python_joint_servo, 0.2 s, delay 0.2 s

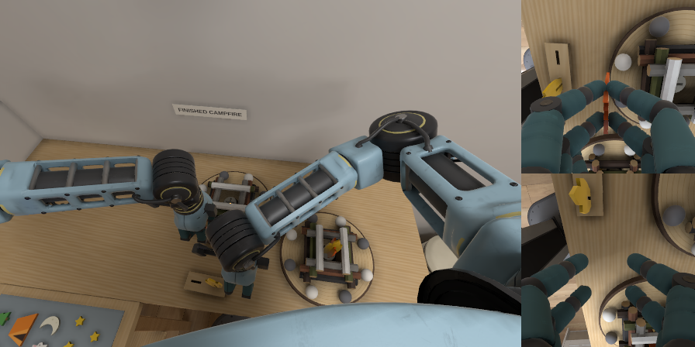R joints 70 16 -105 124 -118 85 -47, 238 0 897, 0 -1 -100, 93 -37 0, 36, tips 19 -26 131, 19 26 131, -19 26 131, -19 -26 131. L joints 80 36 -104 120 -107 78 67, 348 82 921, 0 1 -100, 94 -34 -1, 0, tips 19 5 130, 19 -9 131, -19 -9 131, -19 6 131. Torso joints 776. Base. Camera 123 -14 1463, 54 -11 -84, -19 -98 0
right.servo_j([1.217, 0.286, -1.841, 2.157, -2.060, 1.478, -0.814])
right.gripper.move(0.036)
right.move_thumb(0.019, -0.026, 0.131)
right.move_index(0.019, 0.026, 0.131)
right.move_middle(-0.019, 0.026, 0.131)
right.move_ring(-0.019, -0.026, 0.131)
left.servo_j([1.400, 0.626, -1.811, 2.095, -1.865, 1.358, 1.174])
left.gripper.move(0.000)
left.move_thumb(0.019, 0.005, 0.130)
left.move_index(0.019, -0.009, 0.131)
left.move_middle(-0.019, -0.009, 0.131)
left.move_ring(-0.019, 0.006, 0.131)
torso.move(0.776)
base.move(0.000, 0.000, 0.000)

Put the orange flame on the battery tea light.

right.servo_j([1.196, 0.017, -1.777, 1.910, -2.000, 1.508, -0.812])
right.move_thumb(0.019, -0.027, 0.131)
left.servo_j([1.424, 0.349, -1.721, 1.616, -1.720, 1.377, 0.970])
left.move_thumb(0.018, -0.004, 0.125)
left.move_index(0.019, 0.008, 0.122)
left.move_middle(-0.019, 0.009, 0.122)
left.move_ring(-0.019, -0.012, 0.121)
